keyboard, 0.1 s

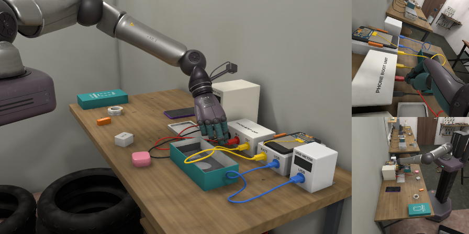R 127 376 824, 24 97 3, 13 0 -99, 0, tips 13 45 124, 23 45 124, 6 51 125, -10 41 58, -21 39 53. Base. Camera 408, 0 35 94, 100 0 0

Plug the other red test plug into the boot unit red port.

> a1 w2 ring 0 1 -1
